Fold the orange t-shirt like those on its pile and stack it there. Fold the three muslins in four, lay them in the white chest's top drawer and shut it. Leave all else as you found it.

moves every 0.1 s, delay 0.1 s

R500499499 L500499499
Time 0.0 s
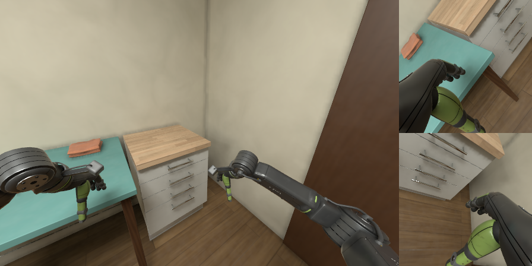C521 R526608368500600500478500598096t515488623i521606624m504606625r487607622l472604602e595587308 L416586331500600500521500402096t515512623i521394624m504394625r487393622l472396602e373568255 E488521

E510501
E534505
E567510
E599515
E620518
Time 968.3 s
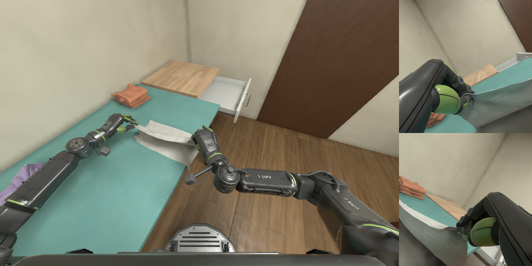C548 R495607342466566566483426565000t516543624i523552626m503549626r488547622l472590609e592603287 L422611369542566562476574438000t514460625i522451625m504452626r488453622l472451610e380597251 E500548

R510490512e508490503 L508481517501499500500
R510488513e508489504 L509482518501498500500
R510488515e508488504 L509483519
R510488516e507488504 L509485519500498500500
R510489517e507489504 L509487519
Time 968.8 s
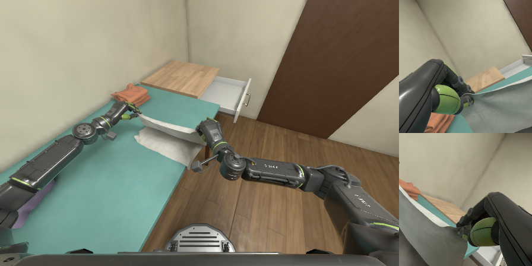C548 R500602350466566566483426565000t516543624i523552626m503549626r488547622l472590609e596597289 L426602380541566563478575437000t514460625i522451625m504452626r488453622l472451610e378589261 E500548

R510490518e507489504 L509488520500498500500
R510491519e506489504 L511489521
R512491521e506489503 L511490521501498500500
R512493522e505490503 L511492522
R511493523e504491503 L511493522500498500500
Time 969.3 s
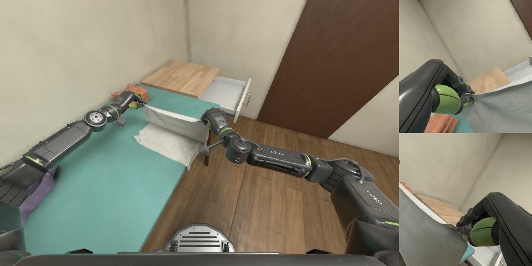C548 R505597361466567566484426565000t516543624i523552626m503549626r488547622l472590609e599591291 L431597392539566565480575437000t514460625i522451625m504452626r488453622l472451610e381582274 E500548

R511496523e503492503 L511496522500498500500
R511498523501500501500e502494502 L510497522501498500500
R511501522502500501500e500498501 L510500522502498500500
R510501521503500500500 L509501521502497500500
R508502516502500500500 L508503516502498500500
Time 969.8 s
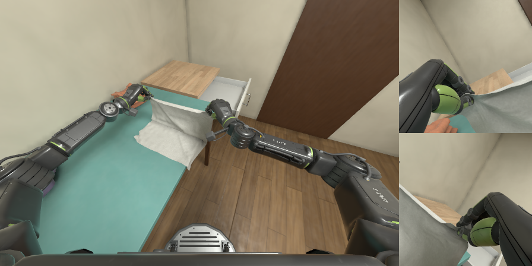C548 R510596374465565567484425564000t516543624i523552626m503549626r488547622l472590609e601587292 L437596405537564567482576437000t514460625i522451625m504452626r488453622l472451610e388582285 E500548

R506501510502500501500 L506501511502498500500
R503500504 L503501504
hold
R500499499
hold
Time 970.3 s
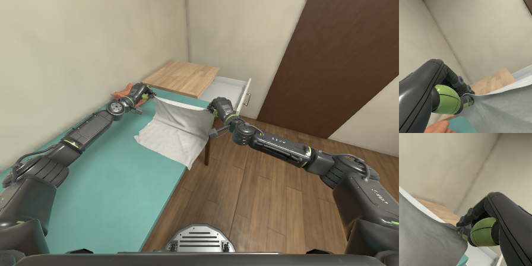C548 R512597378465563569484423562000t516543624i523552626m503549626r488547622l472590609e600588292 L438597409536563569484577438000t514460625i522451625m504452626r488453622l472451610e394585289 E500548

R501499499
hold
hold
L501498499
hold
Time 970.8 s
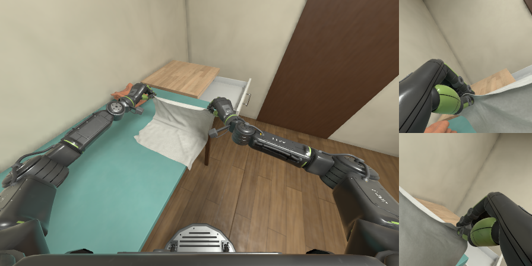C548 R512597378465563569485423562000t516543624i523552626m503549626r488547622l472590609e600588292 L438597409536563569484577438000t514460625i522451625m504452626r488453622l472451610e394585289 E500548

hold
R501498499
hold
R499498496 L500498497
R497498491 L498498493500501500500
R495498484 L496498488500502500500
